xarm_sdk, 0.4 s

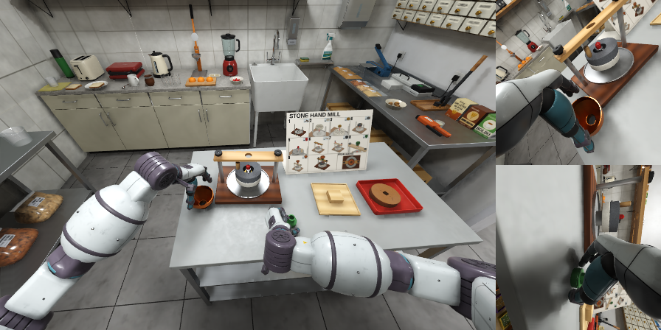R 505 -158 16, 37 -66 -66, 87 50 -1, 41, tips 20 16 153, 21 101 155, 9 54 93. L 585 198 104, 0 0 -100, -96 30 0, 119, tips 22 12 152, 34 -127 155, 9 -128 155. Base. Head 1 44. Camera 128 1 689, 72 1 -69, 1 -100 0
right.set_servo_cartesian([505.2, -157.7, 15.7, -179.4, 49.1, 120.1])
right.set_gripper_position(294)
right.move_thumb(20.3, 15.9, 153.1)
right.move_index(20.6, 100.6, 154.6)
right.move_middle(8.5, 54.2, 92.9)
left.set_servo_cartesian([585.4, 198.5, 104.2, -179.7, 0.0, -107.2])
left.set_gripper_position(849)
left.move_thumb(21.5, 12.1, 152.4)
left.move_index(33.6, -126.6, 154.8)
left.move_middle(9.0, -127.7, 154.7)
base.move(0.0, 0.0, 0.0)
head.move(0.5, 43.9)

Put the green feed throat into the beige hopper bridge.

right.set_servo_cartesian([505.1, -158.5, 13.7, -179.1, 48.9, 120.4])
right.set_gripper_position(170)
right.move_thumb(21.1, 29.2, 153.1)
right.move_index(21.6, 88.5, 154.6)
right.move_middle(7.8, 54.2, 93.1)
left.set_servo_cartesian([585.9, 198.2, 104.5, -179.7, 0.0, -107.2])
left.move_thumb(21.8, 11.6, 152.4)
left.move_index(33.8, -128.5, 154.7)
left.move_middle(8.9, -128.0, 154.7)
